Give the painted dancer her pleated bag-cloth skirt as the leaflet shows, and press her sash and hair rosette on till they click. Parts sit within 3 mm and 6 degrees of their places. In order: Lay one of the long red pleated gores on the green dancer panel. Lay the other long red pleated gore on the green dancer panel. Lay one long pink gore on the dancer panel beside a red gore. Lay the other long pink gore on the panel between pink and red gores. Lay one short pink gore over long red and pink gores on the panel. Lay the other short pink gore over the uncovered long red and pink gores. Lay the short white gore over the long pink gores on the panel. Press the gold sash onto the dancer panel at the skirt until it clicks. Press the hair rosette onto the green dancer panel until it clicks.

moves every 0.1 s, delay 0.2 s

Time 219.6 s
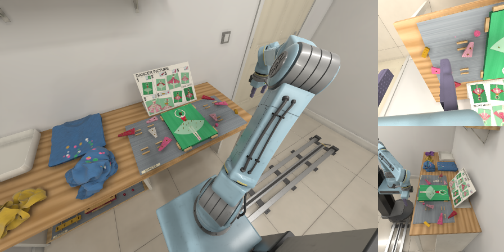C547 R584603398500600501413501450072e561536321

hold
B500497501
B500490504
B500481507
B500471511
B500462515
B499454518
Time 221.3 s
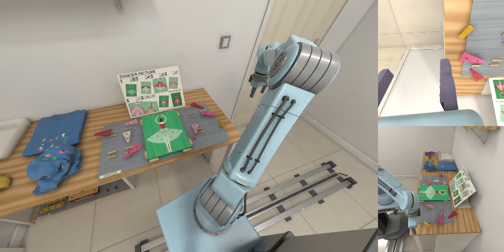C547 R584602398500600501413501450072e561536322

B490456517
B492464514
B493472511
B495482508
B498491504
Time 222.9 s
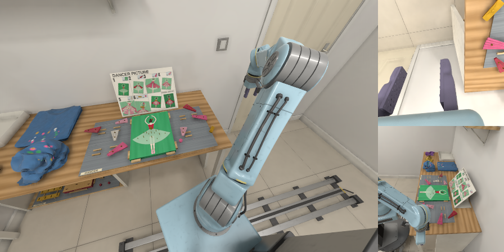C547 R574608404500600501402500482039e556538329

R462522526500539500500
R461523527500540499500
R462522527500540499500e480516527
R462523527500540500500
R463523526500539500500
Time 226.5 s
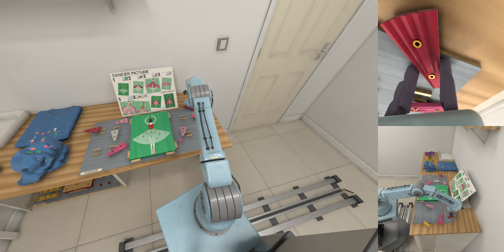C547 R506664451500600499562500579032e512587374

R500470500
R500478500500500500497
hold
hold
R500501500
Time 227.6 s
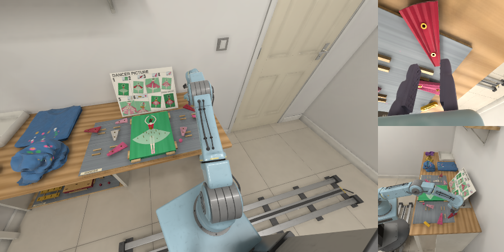C547 R506652451500600500562500579029e512582372

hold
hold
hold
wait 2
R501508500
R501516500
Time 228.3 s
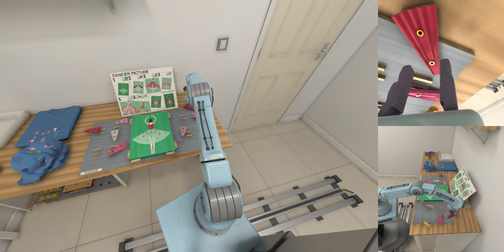C547 R507657451500600500562500578039e512585373

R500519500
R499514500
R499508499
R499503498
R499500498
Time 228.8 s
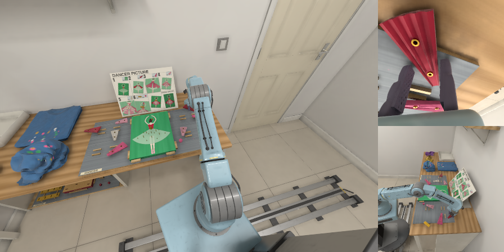C547 R507664451500600500562500578039e511588374

hold
hold
R500500500500500500491
hold
hold
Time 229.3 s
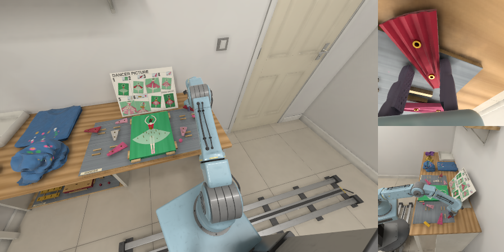C547 R506665450500600500562500578039e511587374

hold
R500498500
R500487500
R500475501
R500470501
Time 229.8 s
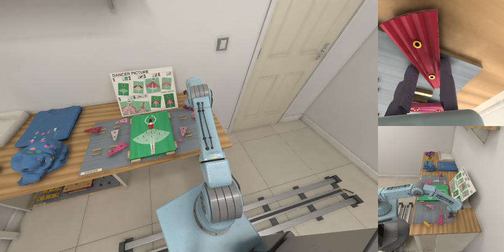C547 R506664450500600500562500578032e511587374

R500473500
R500484500
hold
R500501500
hold
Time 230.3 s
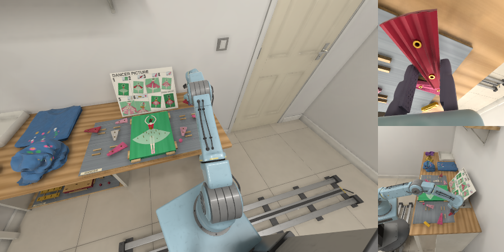C547 R506651451500600500562500578032e511582372

R499500498500499500500
R494500488500495500500
R488499475500491500500
R483498462500487500500
R480500455500485500500
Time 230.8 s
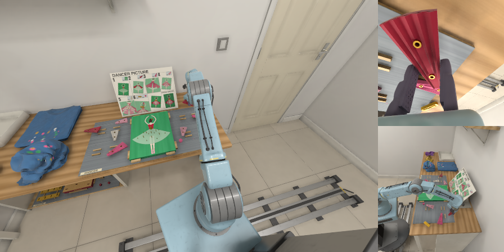C547 R505652448500600500560500580032e510579370

R477499451500483500500e495461473
R477499451499483500500
R478500451499483500500
R477500450500482500500
R477499450500482500500
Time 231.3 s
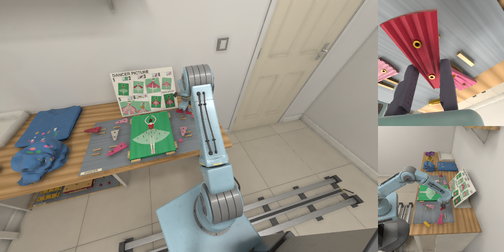C547 R494652424500600500535499594032e507558357

R475499451499482500500
R472500454499481500500
R468500457499479500500
R462500461499476500500e490491485
R456500468499474500500
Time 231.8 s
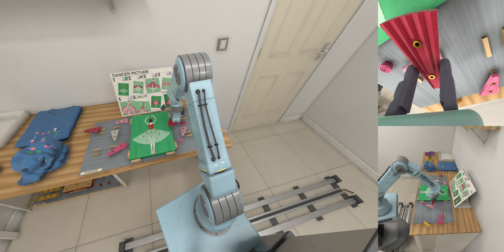C547 R481652398500600501500499600032e502545343

R451500477500473500500
R447500484500473501500
R446500492499473501500
R446500499499474500500
R445501502500474500500
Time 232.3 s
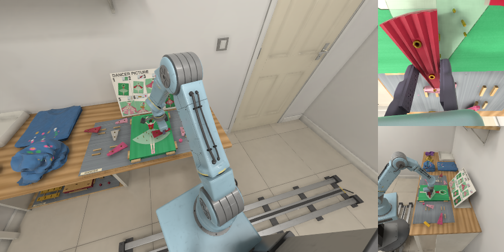C547 R456652382500600501453499588032e493544338

R447501502500475500500
R458501502500479500500
R469502501500485501500e487515507
R483504501500492501500e494511506
R493507501500496500500e496507504
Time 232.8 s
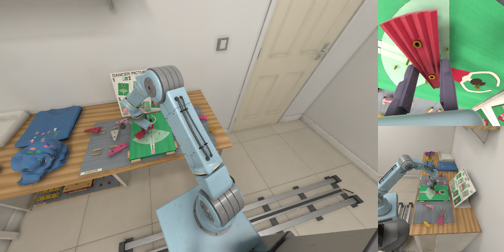C547 R428652382501600500418501557032e480555341

R498506500e498503502
hold
hold
hold
R499506500501500501500
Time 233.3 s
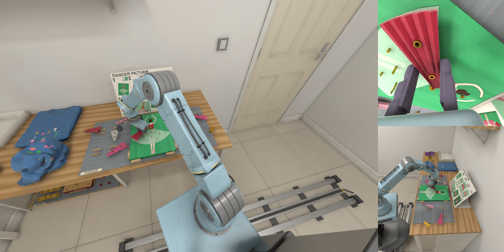C547 R423654382500600500413500550032e478558343

R499512500502500501500
R499512500
R500508500
R500507500
R500506500
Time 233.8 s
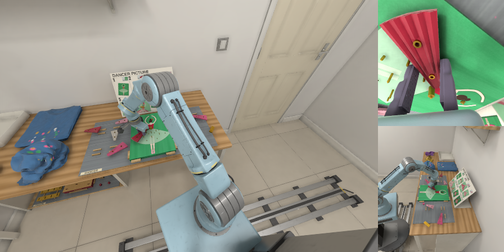C547 R423658382499600502413499550032e477560344

R500504500
hold
hold
R500500500500500500504
hold
hold
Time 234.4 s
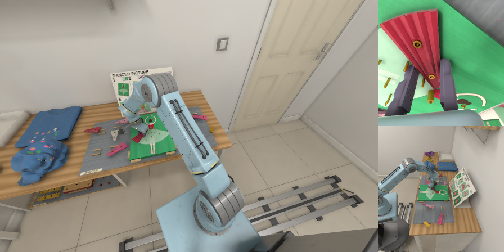C547 R423660382499600502413499550032e476561344

hold
R500498500
R500490500
R499480500500499500500
R499478502500494499500
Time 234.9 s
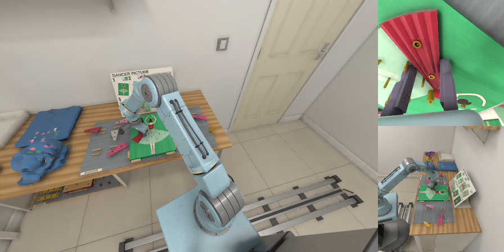C547 R423660382500600502413499550036e476560344

R498482505500487498523
R496489508499475498500
R494494510499464497500
R493499512499460496500
R493500512498459496500
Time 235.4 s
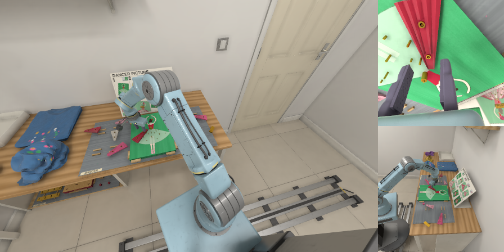C547 R421651385502600501403501523052e478560345

R494500513497459497500e499518514
R494501513497459497500e499518513
R494501512497459497500
R493500512496459496500
R493500512496459496500
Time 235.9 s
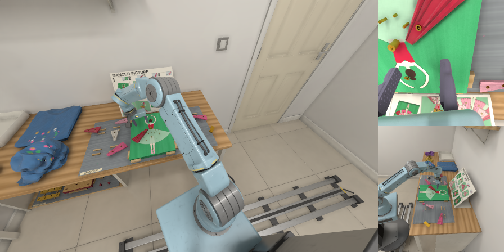C547 R418650391508600501411507455059e477567350

R493501512495459497500
R494500512495459497500
R494501512495462497500
R495503509496470497500
R497505506497480498500
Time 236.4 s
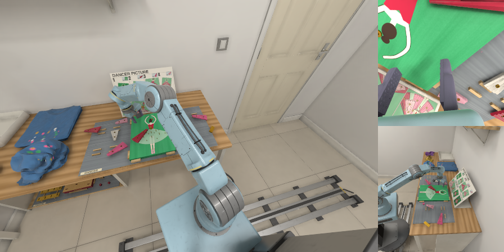C547 R415650398514599501468506405059e472577353

R499504503498490499500
R500502501499497500500
R500500500
hold
B500501500
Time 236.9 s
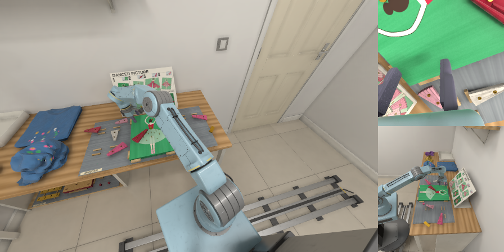C547 R413652400517599501501501400059e469582354

B502506500
B505517500
B508530500
B511542500
B513551500
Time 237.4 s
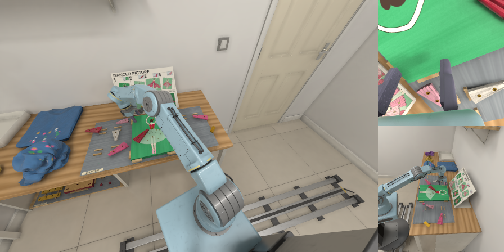C547 R413652400516599501500501400059e467582354

B515556500
B516559500
B516561499
B516559500
B515555500
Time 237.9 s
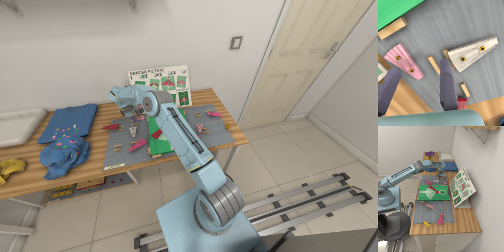C547 R413652400516599501500501400059e469582354

B512547500
B510537500
B507526500
B504515500
hold
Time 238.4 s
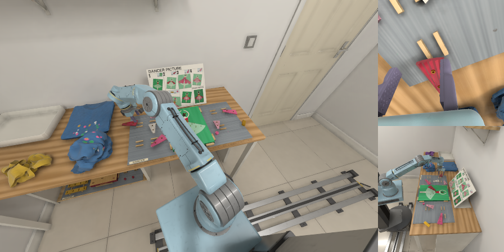C547 R413652401517599501500501400059e470582355

hold
hold
hold
hold
hold
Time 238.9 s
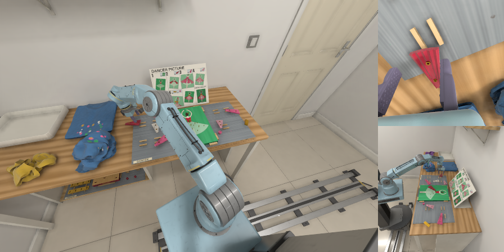C547 R413652400516599501500501400059e469582354

R501508500
R502516501501500501500
R503520501
R503519501500500501500
R502517500
R502512500
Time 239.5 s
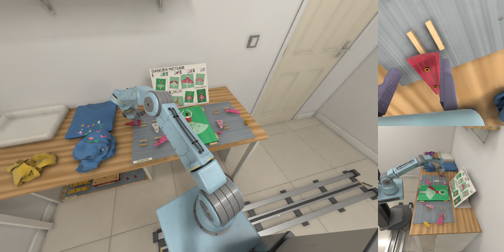C547 R414657401516599502500502400059e470583356

R501506501
R500502503
R500500502
hold
R500499500501500500491
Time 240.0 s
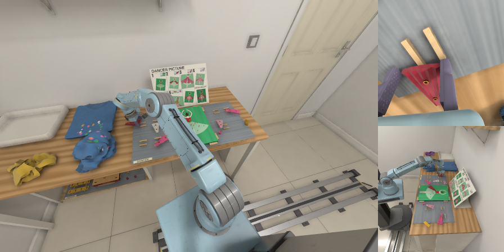C547 R415663402515599502500502400059e470586357

hold
R500500500
hold
R500499500
R500493500499500501497
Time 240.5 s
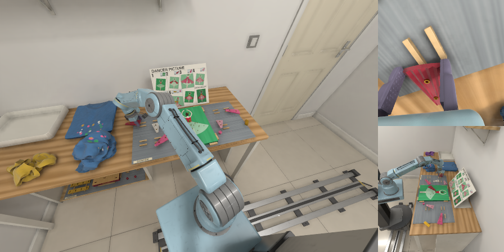C547 R415663402515599503501503400052e470586357

R500485500499500503500
R500479500499500506500
R500478500499500509500
R500482500499500509500
R500487500499500507500
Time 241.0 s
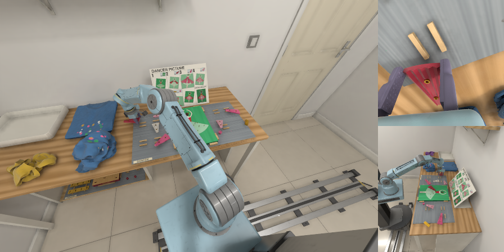C547 R415656401509600501500501400052e473582357

R500494500499500504500
hold
hold
hold
R512500499500502500500
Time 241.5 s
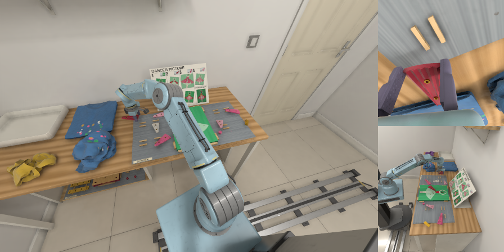C547 R415651402500600500501500400052e479576358

R526500497500504500500
R539499496500505500500
R546500495500506500500e538475502
R552499495500507500500
R552499495500507500500
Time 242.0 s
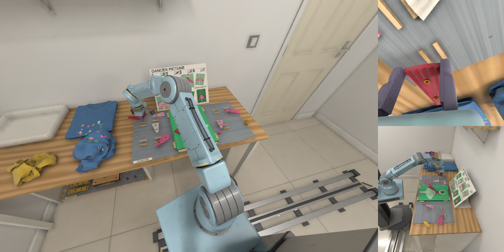C547 R428651400500600500494500400052e487570358

R552500494500507500500
R552500495500507500500
R553499495500507500500
R552499495500507500500
R552500495500507500500
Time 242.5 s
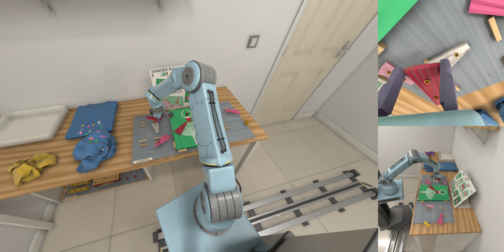C547 R459651397500600501480501402052e512555355

R551500494499507500500
R551500494499507500500e531489489
R551500495500507500500e531490488
R551500495500507499500e529490487
R552499495500507499500
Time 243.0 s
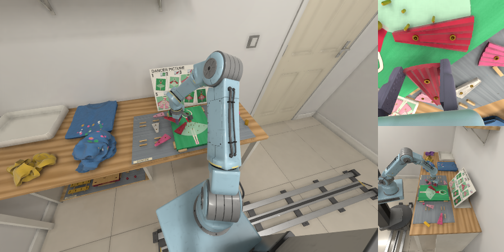C547 R485651394499600500468500405052e525548350

R552500495500507500500
R552500495500507500500
R551500495500507500500
R548501495500507500500
R534505496500505500500
